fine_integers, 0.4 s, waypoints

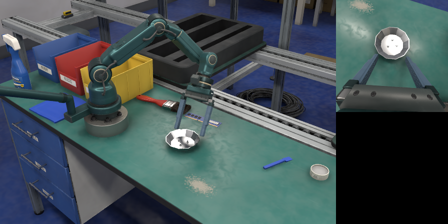R 252 138 23, 14 -57 -81, -97 -23 0, 80. Camera 924 -651 718, -60 61 -52, 73 68 -3
25213,13804,2261,20978,-16614,6777,8000

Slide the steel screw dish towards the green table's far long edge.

27650,10174,1924,20925,-16601,6852,8000
